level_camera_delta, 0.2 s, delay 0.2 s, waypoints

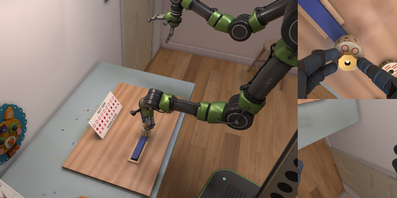R 80 717 1341, -57 76 32, -66 -65 37, 126, tips 0 -75 146, 12 74 147, -12 74 147. L 18 979 877, 0 100 0, -43 0 90, 26, tips 0 22 145, 12 -20 147, -12 -21 146. Base. Camera 1083, 2 68 73, 100 -3 0

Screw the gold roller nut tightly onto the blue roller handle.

R500500500499500499500 L500500501501490501497t500501500i500502500m500506500 B500500500
